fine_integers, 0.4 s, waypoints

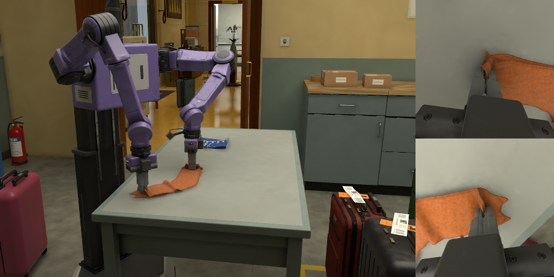R 413 -214 164, 0 0 -100, -36 -93 0, 3. L 385 78 159, 0 0 -100, 56 -83 0, 6. Base. Camera 1386 -1075 682, -60 76 -26, 78 62 0
41291,-21354,16379,-30854,5787,-43,298,38519,7789,15879,29986,9217,16,619,0,0,0

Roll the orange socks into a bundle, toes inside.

42849,-17014,21533,-31170,3907,39,0,38587,7782,15580,29995,9229,-8,760,2,0,5
